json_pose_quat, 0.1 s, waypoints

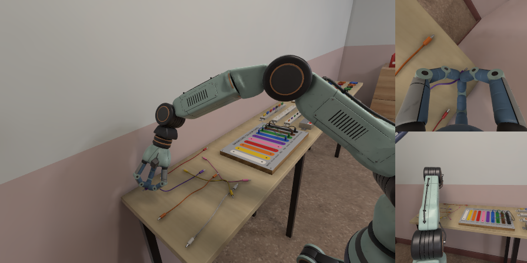R 564 354 62, 7 51 -86, 95 24 22, 3, tips 0 -11 133, 5 3 130, -10 7 133. Base. Camera 53 584 495, 66 -62 -42, -72 -69 -9
{"arm": {"position": [0.564, 0.354, 0.062], "rotation": [0.128, -0.569, -0.777, -0.235], "gripper": 0.003, "thumb": [0.000, -0.011, 0.133], "index": [0.005, 0.003, 0.130], "middle": [-0.010, 0.007, 0.133]}, "base": [0.000, 0.000, 0.000]}

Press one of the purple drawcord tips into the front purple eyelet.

{"arm": {"position": [0.556, 0.295, 0.107], "rotation": [0.140, -0.661, -0.706, -0.212], "gripper": 0.000, "thumb": [0.000, -0.003, 0.128], "index": [0.006, 0.003, 0.132], "middle": [-0.003, 0.000, 0.127]}}
